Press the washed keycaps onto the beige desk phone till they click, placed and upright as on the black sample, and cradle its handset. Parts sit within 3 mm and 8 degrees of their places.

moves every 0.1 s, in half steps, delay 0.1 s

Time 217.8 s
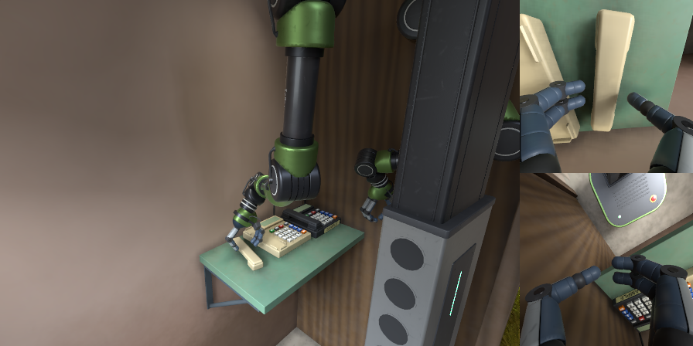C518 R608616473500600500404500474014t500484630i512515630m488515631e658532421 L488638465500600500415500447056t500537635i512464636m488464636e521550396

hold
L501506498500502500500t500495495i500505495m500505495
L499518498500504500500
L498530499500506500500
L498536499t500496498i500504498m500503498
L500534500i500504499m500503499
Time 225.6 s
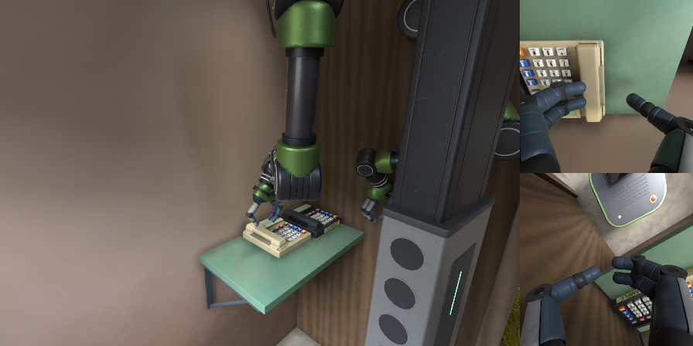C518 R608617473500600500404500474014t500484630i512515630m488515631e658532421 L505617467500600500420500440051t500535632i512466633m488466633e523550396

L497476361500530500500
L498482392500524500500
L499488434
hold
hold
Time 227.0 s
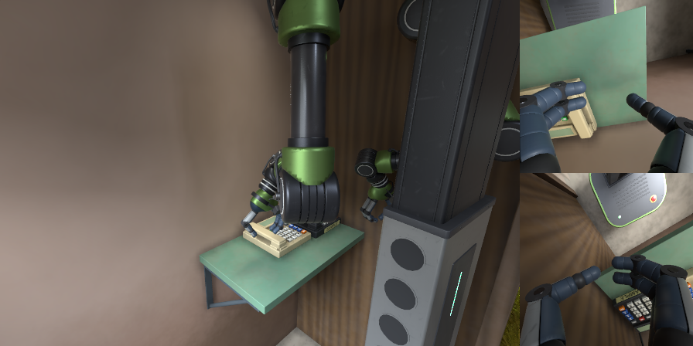C518 R608617473500600500404500474014t500484630i512515630m488515631e658532421 L505613443500600500410500455051t500535632i512466633m488466633e524548366

done
